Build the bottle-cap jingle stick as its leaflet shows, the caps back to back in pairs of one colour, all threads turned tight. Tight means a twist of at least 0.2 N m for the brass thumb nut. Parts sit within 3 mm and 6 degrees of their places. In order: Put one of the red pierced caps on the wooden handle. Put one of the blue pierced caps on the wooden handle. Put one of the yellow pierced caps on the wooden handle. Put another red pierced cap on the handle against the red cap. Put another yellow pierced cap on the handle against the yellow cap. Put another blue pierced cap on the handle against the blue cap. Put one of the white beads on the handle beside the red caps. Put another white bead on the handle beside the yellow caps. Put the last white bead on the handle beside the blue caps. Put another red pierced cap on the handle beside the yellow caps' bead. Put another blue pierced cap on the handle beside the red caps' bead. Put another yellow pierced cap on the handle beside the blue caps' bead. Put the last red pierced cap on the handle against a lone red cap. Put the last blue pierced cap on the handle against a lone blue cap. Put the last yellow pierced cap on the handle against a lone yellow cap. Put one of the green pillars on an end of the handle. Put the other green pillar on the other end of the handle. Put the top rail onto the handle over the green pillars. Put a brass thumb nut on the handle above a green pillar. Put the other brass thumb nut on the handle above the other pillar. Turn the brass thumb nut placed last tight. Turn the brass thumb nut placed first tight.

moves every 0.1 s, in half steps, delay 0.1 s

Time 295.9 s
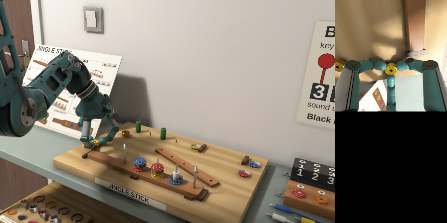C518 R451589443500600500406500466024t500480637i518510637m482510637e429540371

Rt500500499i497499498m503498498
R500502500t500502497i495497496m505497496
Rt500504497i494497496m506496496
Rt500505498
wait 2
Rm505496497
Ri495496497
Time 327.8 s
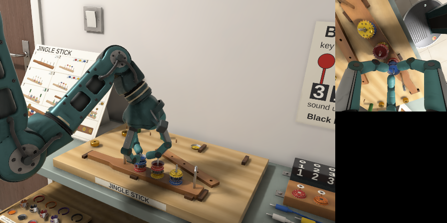C518 R489580406500600500400500502025t500485636i520512636m479512637e435555362

Rt500498500i502501500m498501500
Rt500497500i503502500m497501500
Rt500489501i507504501m494504500
Rt500489501i505503501m496502500
Ri502501501m498501500
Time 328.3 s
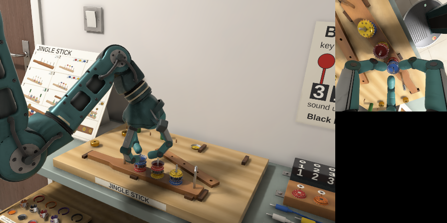C518 R489580407500600500400500502039t500475636i526515636m475515637e435555362

Rt500496500
hold
hold
R500496498
R502488500
R505476505
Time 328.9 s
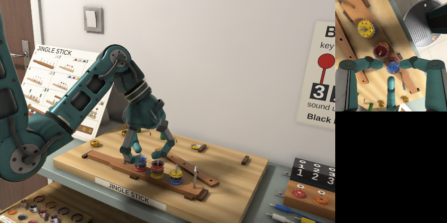C518 R489579406500600500400500502041t500472636i525515637m475515637e436554363

R520474524500494500500
R543486551500484500500
R563502572500476500500
R570512579500472500500
R569516581500470500500
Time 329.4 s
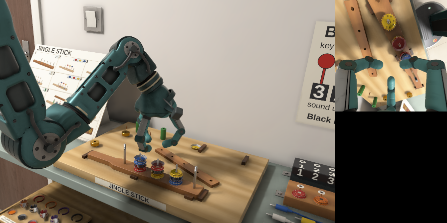C518 R499576418500600500401500490041t500472636i525515637m475515637e446551374

R569516581500468498500
R570516579502470498500
R569518581502470498500
R565518574502472498500
R556518564502476498500
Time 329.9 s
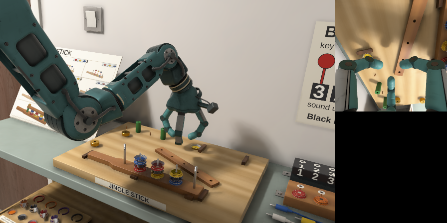C518 R517580439499600499407499463041t500472636i525515637m475515637e460541388

R542518547502482498500
R523516527502488498500
R508512512
R503508505
hold
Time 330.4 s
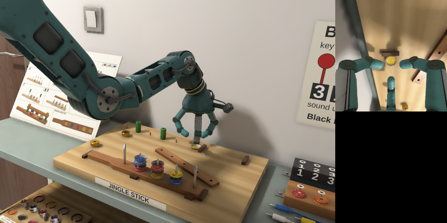C518 R525584448500600500412500452041t500472636i525515637m475515637e465536392

hold
hold
R500510500
R498520500
R498524500
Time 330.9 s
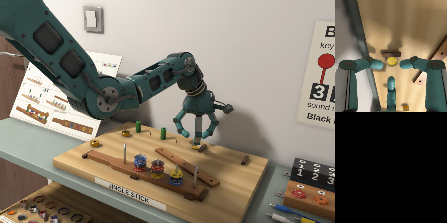C518 R525586448500600500412500452041t500472636i525515637m475515637e465536392

R500524500
R500518500
R500512500
hold
hold
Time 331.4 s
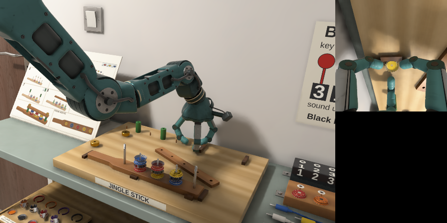C518 R525591448500600500412500452041t500472636i525515637m475515637e464537392

hold
Rt500505500i495497500m504497500
hold
Rm504497500
Rt500503500i495497500m505497500
Ri495497500
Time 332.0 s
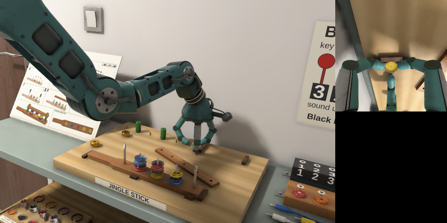C518 R525591448500600500412500452032t500476636i521512637m479512637e464537392

Rt500498500i500500499m505497500
Rm505497500
Ri501501499
Rm505497500
Rt500501500m501499499
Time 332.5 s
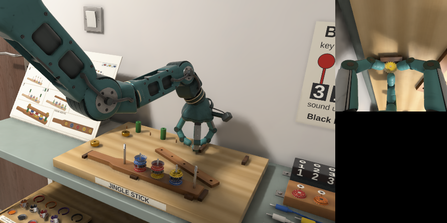C518 R525591448500600500412500452027t500475636i520512636m485509637e464537391

Rt500504499i497498499m503498498
Rm502499498
Ri496498499
R500498500t500503499i496497498m503498498
R499490494t500504498i495497497
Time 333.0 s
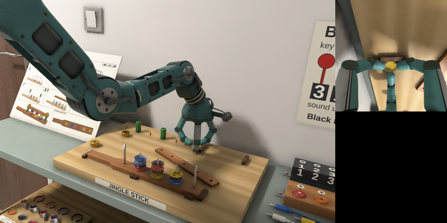C518 R525590448500600500412500452025t500476636i520511636m487508636e464537392

R495480485m504498497
R489472465500506500500i495497497
R478468436500514500500
R472466415500520500500m505497497
R468468406500522502500t500505498i494497497
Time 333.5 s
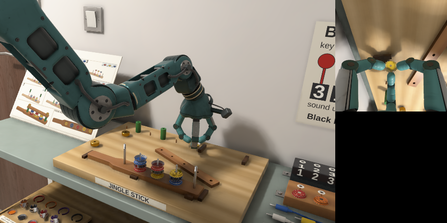C518 R522584438500600501409501458024t500476636i519511636m486508636e459543384

R466468403498524502500t500506497i493496496m506497496
R468470404498524502500
R468470406498522500500
R468470404498522500500
R469472410500522502500
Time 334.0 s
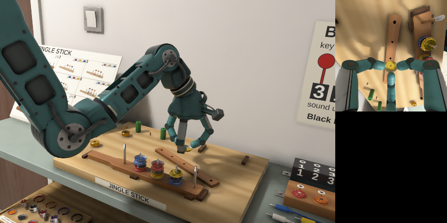C518 R513576413501600501403501478024t500476637i519511636m486508636e450550371

R475476423500520502500
R483482443498514502500
R491490465498508502500
R493494482498506502500t500505497i493497496
R496496491i495498497m504498497
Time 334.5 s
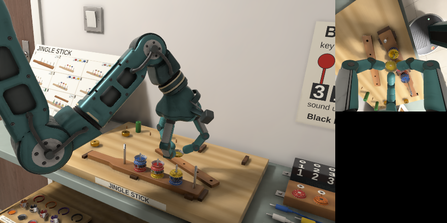C518 R508571398500600500400500491024t500476637i519511636m486508636e447552366

R499498496i495498497
R501500496i494498497
R500500498i494498497
hold
hold
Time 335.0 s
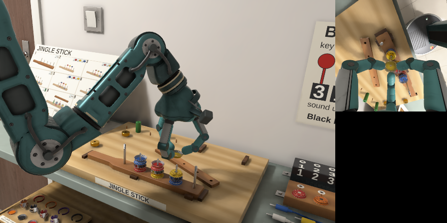C518 R508570396500600500400500492024t500476637i519511636m486508636e447552365

hold
R501512496
R504524491
R504524493
R501516496
R500512500
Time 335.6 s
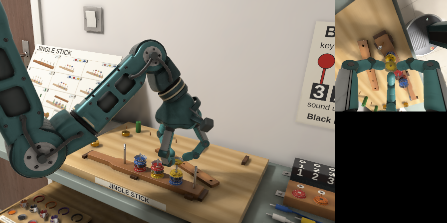C518 R508575395500600500400500492024t500476637i519511636m486508636e445553364

R500512500i494498497
R500516500i494498497
R500520500i494498497
R500518500t500504498i494498497m504498498
R500512500i494498497m504498498
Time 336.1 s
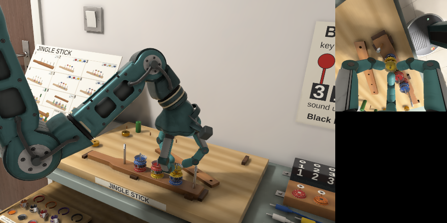C518 R508579395500600500400500492024t500476637i519511636m486508636e443554362

R500506500i494498497m504498498
Ri494498497
Ri494498497
Ri494498497
Rt500503498i496499498m503499498
Rt500501499i498500499m501500499
R500498500t500499500i501500500m499500500
R500496500t500498500i501501500m499501500
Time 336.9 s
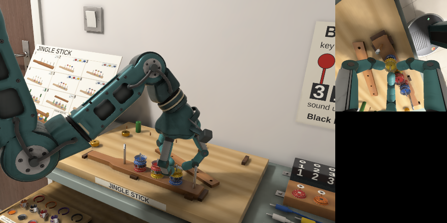C518 R508580395500600500400500492025t500476636i519511636m486508636e442554362

R500492502t500497500i502501500m498501500
R500484508t500495500i505503500m491505500
R498476518m490506500
R494480550500498500500t500498500
R490492582500496500500
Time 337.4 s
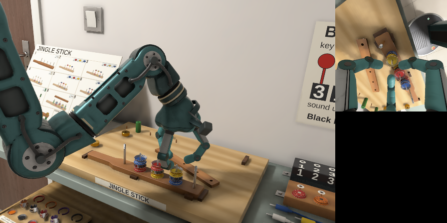C518 R508576400500600500400500491039t500471636i524514636m477513636e445553365

R488500600500496500500t500501500
R489502606500496500500
R489502606500494500500
R489502606502494500500
R487502605502496500500
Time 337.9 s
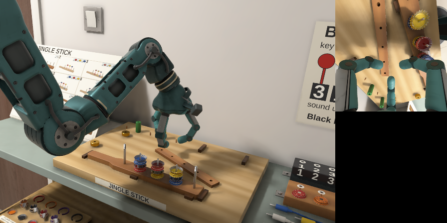C518 R505576427500600499401500487040t500472636i525514636m476514636e450548380

R487502605502496500500
R489502604502494498500
R490502602500494498500
R490504590
R491506574502496500500
